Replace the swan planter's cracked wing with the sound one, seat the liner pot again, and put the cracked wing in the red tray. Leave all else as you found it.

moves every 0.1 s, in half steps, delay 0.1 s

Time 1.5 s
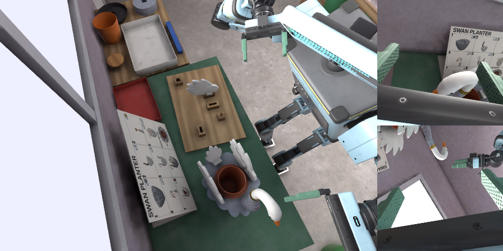C565 R555644375497525403595472490110e531687475 L552640249408536488486498599110e666658236

hold
B500498501
B499493505
B498486510
B497479515
B496473519
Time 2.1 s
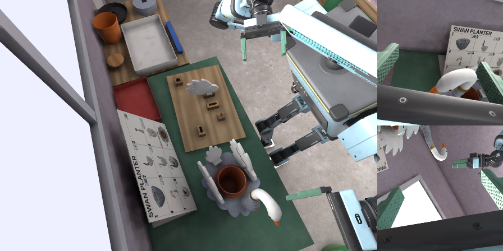C565 R554644378500525403596472492110e528687477 L554640252408536485483497599110e669658242

B496469521
B496467523
B495467524
B495468523
B496469522
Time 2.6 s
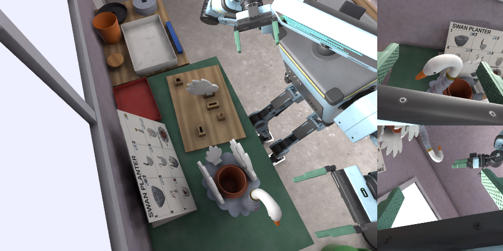C565 R550644388508525404596472501110e516687484 L561640263410536477475498597110e677658262

B497473519
B497477516
B497484512
B498491507
hold
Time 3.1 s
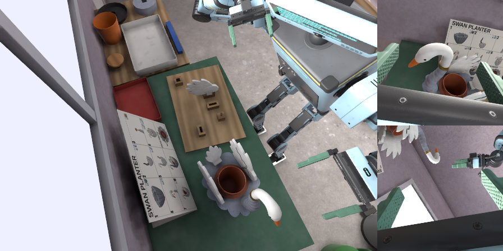C565 R548644395513525404596472506110e509687488 L565640270411536472470498595110e681658274

hold
hold
hold
hold
L484508522504496492500
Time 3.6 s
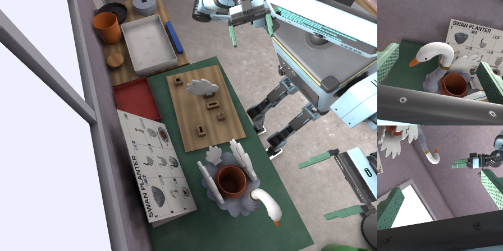C565 R548644394513525404596472506110e508687488 L566640269411536472470498595110e681658275

L466516545508492481500
L451520564511488474500
L444522572513488470500
L440522570514488469500
L437522562514486469500
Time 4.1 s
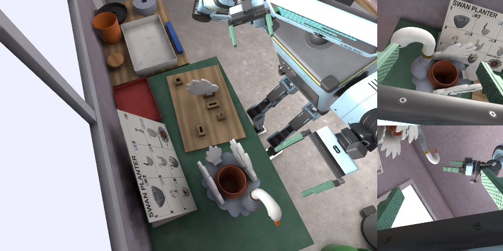C565 R548644394513525404596472506110e508687488 L554644284423556469461496592110e672633281

L435522556513486470500
L431522554512488469500e384440539
L430522550514488469500e374476519
L431528542514488469500e372500509
L442542523514492469500e384522499
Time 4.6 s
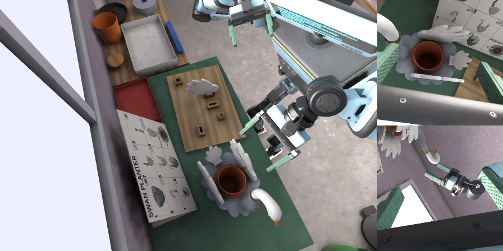C565 R548644394513525404596472506110e508687488 L536651299447579470449498586110e643613293

L455558506517496470500e398554477
L468570491518498471500e410580460
L475572484517500472500e420592457
L484558485514500479500e439586466
L491540492509500486500e454576475
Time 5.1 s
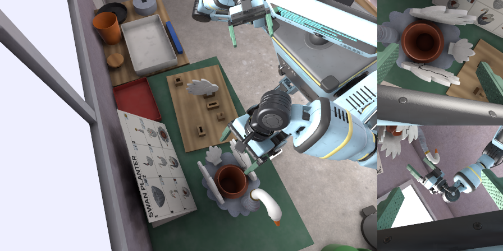C565 R548644394513525404596472506110e508687488 L526667299472594482446500584110e615628287

L496520495505500494500e475546486
L499506498502500499500e491518494
hold
hold
L501522492500500497500
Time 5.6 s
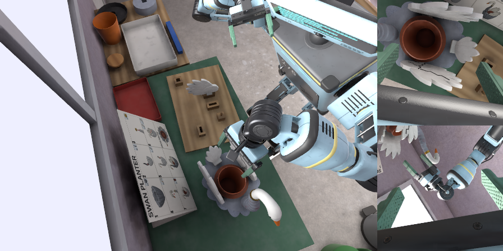C565 R548644394513525404596472506110e508687488 L526671298477596485446500584110e609639284

L502544483504500495500
L503564478505500494500
L504572475504500492500e504538482
L505572476e504538482
L506566481502500496500e508532484
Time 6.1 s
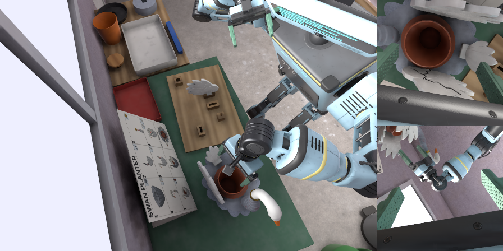C565 R548645394513525404596472506110e508687488 L527687292482598488446501584110e610647280

L507560482e509526486
L506556488e508526487
L506550491
L504548492
L502542493
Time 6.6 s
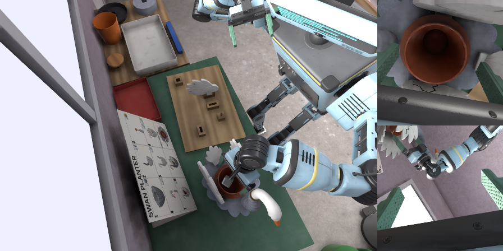C565 R548644394513525404596472506110e508687488 L528701289483598488445501584110e612652277

L502534496
L502530499
L502528499
L500516500
L500506500
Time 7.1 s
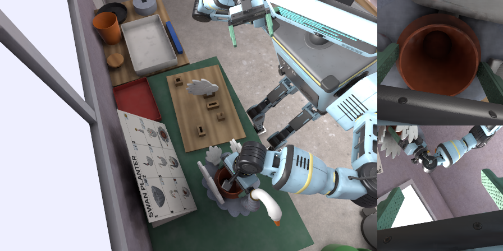C565 R548644394513525404596472506110e508687488 L529710288483598488446501584110e612656276

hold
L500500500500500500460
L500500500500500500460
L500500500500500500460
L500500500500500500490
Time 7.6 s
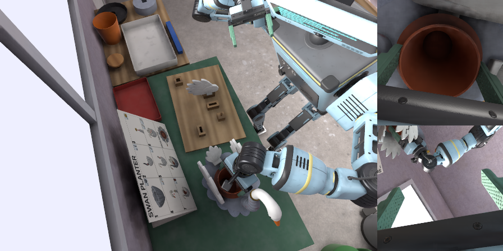C565 R548644394513525404596472506110e508687488 L529710289483598488446501584100e612656276

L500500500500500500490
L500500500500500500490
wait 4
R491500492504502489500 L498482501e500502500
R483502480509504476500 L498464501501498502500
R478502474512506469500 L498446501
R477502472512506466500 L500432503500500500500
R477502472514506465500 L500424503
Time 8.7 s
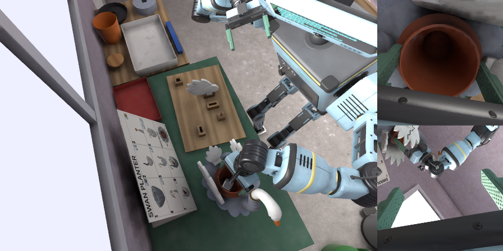C565 R545645391515528405591458502110e507686486 L528703289483598489445500583101e612654276

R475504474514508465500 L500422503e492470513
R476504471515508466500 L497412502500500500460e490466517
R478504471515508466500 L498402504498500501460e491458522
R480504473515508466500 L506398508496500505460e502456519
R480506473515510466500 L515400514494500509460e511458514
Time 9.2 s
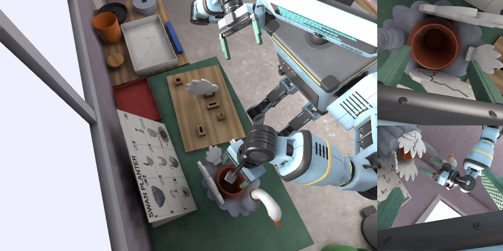C565 R538646382520536409569429487110e505684477 L528677290482598488445500584065e611641281

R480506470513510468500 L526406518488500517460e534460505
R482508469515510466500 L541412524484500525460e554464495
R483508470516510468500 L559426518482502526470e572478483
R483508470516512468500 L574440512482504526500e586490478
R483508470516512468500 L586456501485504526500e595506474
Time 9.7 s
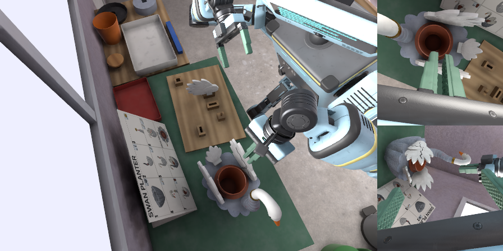C565 R532647374524541412542414471110e503683471 L539654294463590476446500584000e627634279

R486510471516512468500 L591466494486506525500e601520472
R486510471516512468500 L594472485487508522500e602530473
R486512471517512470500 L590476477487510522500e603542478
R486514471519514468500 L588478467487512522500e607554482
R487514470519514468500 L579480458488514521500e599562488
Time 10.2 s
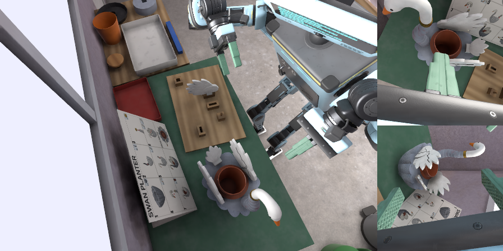C565 R528651366528547416510412454110e502681464 L563645291441574468452500588000e655644272

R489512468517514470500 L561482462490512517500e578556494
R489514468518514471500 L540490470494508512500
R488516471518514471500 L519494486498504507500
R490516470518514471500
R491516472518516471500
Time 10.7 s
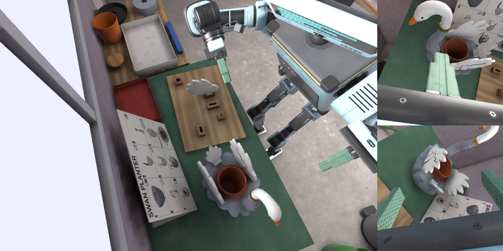C565 R525654359531552420482421442110e502679458 L576641283430564469459500591000e668653272

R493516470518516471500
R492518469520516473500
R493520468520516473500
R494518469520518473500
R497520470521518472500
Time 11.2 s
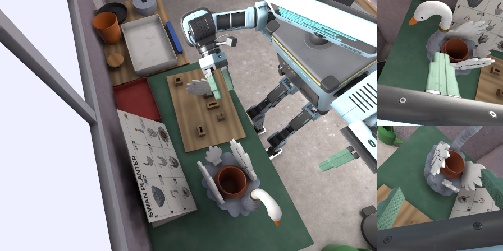C565 R523659350535557425453441434110e503678450 L576641283430564469459500591000e668653272

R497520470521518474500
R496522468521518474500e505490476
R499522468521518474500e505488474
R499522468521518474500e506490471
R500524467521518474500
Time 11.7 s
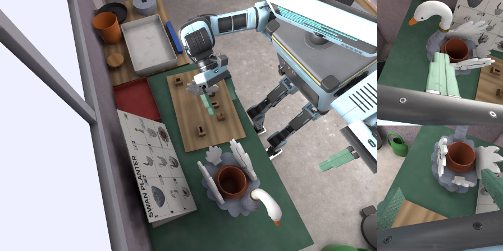C565 R522664342538561431430469435110e504675443 L575641283430564469459500591000e668653272

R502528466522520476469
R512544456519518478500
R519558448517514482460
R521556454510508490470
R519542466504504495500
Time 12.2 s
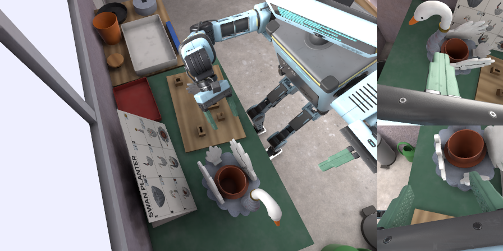C565 R525676329541566437417499445064e507678431 L575641283430564469459500591000e668653272

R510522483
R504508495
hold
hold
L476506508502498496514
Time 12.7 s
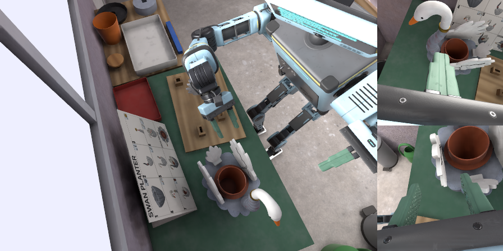C565 R527681326541565437416500446056e508679430 L575641283430564469459500591000e668653272

L452514519504496492540
L426520531505494486500
L410522537508492484540
L404522539508490484536e394448512
L404524539508490484540e389456518
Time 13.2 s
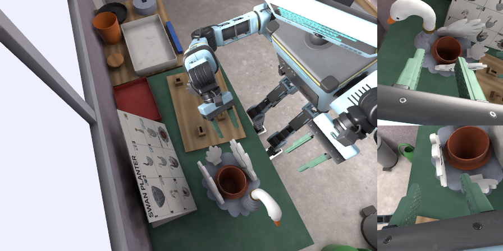C565 R527680326541565437416500446056e508679430 L558646290439573469454500589050e653643272

L404528539510490483532e390462527
L405530536511490482535e392470533
L412542529512492479500
L425560516515494474509
L444572499518496471500
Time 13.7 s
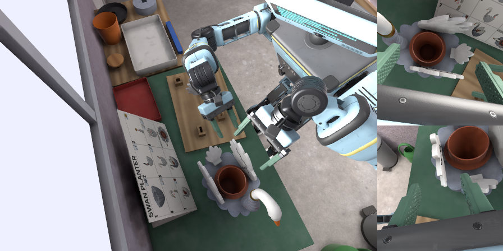C565 R527680326541565437416500446056e508679430 L533656300457586473447501585110e624634280

L463576488518498471500e443528510
R500500500 L479562486514500479500e461530502
L490542490509500486500
L496520495505500494500
hold
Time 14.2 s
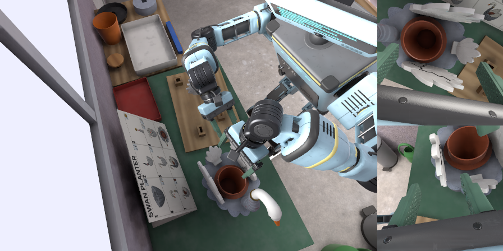C565 R527681326541565437416500446056e508679430 L526672297477596485446501584110e609639284

hold
hold
L501520492500500497500
L501542484504500495500
L502562476504500492500
L502570473504500492500e501534484
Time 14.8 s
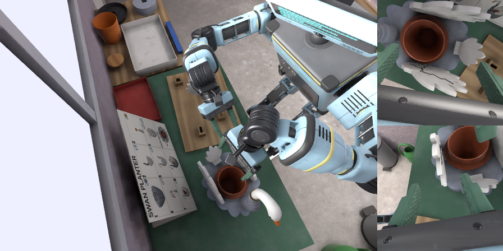C565 R527680326541565437416500446056e508679430 L526676296479597486446500584110e609641283

L503570478504500495500e502536483
L506564481e507536482
L508558484502500499500
L508556487
L504550489
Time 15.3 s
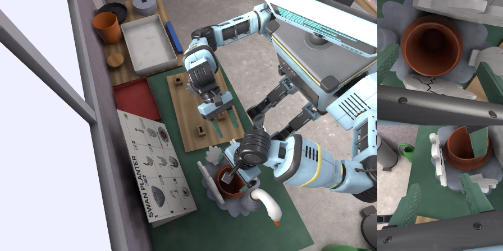C565 R527680326541565437416500446056e508679430 L528696290483598489446501584110e611651278

L504546492
L502540496
L503534498
L502530499e499516496
L502526499e499516496
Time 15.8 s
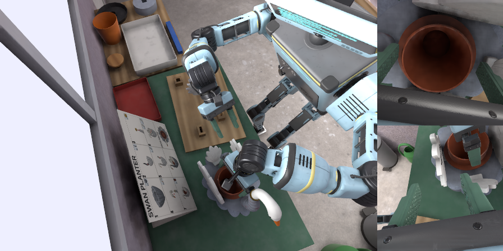C565 R527680326541565437416500446056e508679430 L528706288483598489446501584110e612654276

L500516500e500510497
hold
L500502500
L500500500500500500460
L500500500500500500460
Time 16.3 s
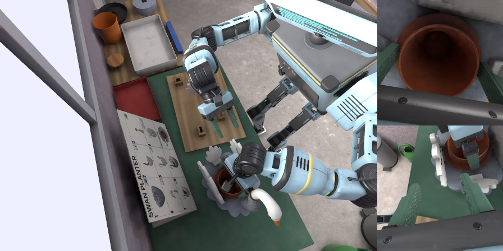C565 R527681326541565437416500446056e508679430 L529710288483598489446501584110e612657275

L500500500500500500460
L500500500500500500490
L500500500499500498490
L500500500499500498490
hold
hold
